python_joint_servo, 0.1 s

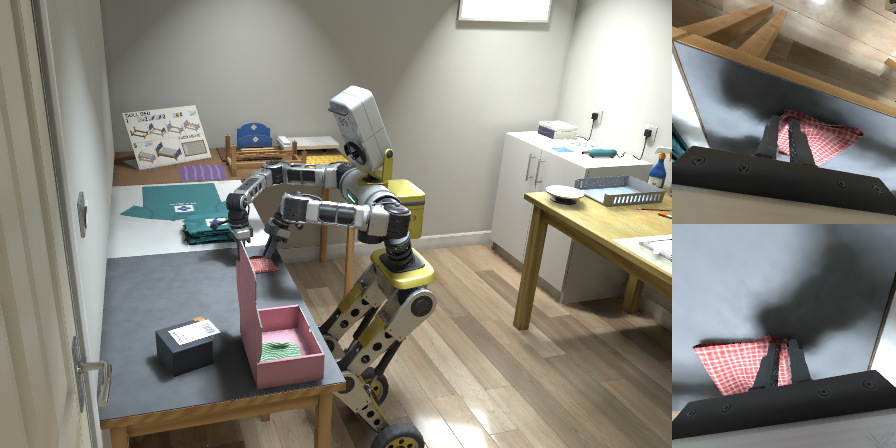R joints 85 38 -92 93 -89 85 49, 458 -151 14, -7 4 -100, 11 -99 -5, 15. L joints 95 -17 -105 88 -107 83 -66, 368 -148 21, 40 4 -91, -11 99 0, 15. Torso joints 296. Base. Camera 765 1812 955, -29 -88 -38, -95 30 4
right.servo_j([1.483, 0.655, -1.606, 1.631, -1.561, 1.490, 0.863])
right.gripper.move(0.015)
left.servo_j([1.659, -0.296, -1.832, 1.529, -1.865, 1.445, -1.150])
left.gripper.move(0.015)
torso.move(0.296)
base.move(0.000, 0.000, 0.000)

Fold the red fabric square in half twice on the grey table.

right.servo_j([1.480, 0.638, -1.611, 1.620, -1.562, 1.494, 0.871])
right.gripper.move(0.011)
left.servo_j([1.662, -0.282, -1.834, 1.547, -1.867, 1.444, -1.145])
left.gripper.move(0.011)
